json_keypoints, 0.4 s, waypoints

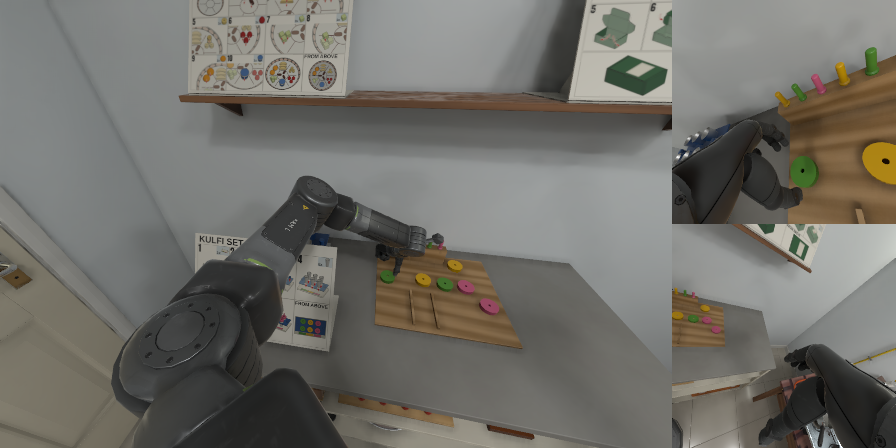R 352 -235 587, 0 1 -100, 100 0 0, 96, tips 15 -12 123, 21 106 124, 4 106 125, -13 107 122, -28 104 102. L 561 383 82, 0 0 -100, -42 -91 0, 63, tips 14 -8 124, 24 -85 125, 6 -86 126, -10 -40 66, -21 -39 60. Base. Head 50 35. Camera 48 68 667, 52 63 -58, 77 -64 0
{"right": {"points": [352.8, -235.3, 706.7, 294.3, -234.7, 586.9, 410.3, -234.7, 586.5], "thumb": [15.0, -12.1, 123.1], "index": [21.1, 105.7, 124.2], "middle": [4.0, 106.3, 125.3], "ring": [-12.5, 106.7, 121.6], "little": [-28.1, 104.4, 102.2]}, "left": {"points": [560.9, 382.9, 201.7, 543.1, 345.2, 81.8, 578.0, 420.4, 81.7], "thumb": [14.5, -7.5, 124.4], "index": [24.2, -85.1, 125.3], "middle": [6.1, -85.7, 125.5], "ring": [-10.1, -40.1, 66.2], "little": [-20.9, -38.8, 59.5]}, "base": [0.0, 0.0, 0.000], "head": [0.880, 0.619]}

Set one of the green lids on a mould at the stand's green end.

{"right": {"points": [352.2, -234.7, 707.1, 293.8, -234.3, 587.3, 409.8, -234.2, 586.9]}, "left": {"points": [560.4, 381.6, 161.5, 542.6, 344.0, 41.6, 577.6, 419.1, 41.5], "thumb": [15.0, -9.0, 124.4], "index": [24.2, -83.7, 125.3], "middle": [6.1, -84.3, 125.5], "ring": [-10.2, -40.0, 66.2], "little": [-21.0, -38.8, 59.1]}}
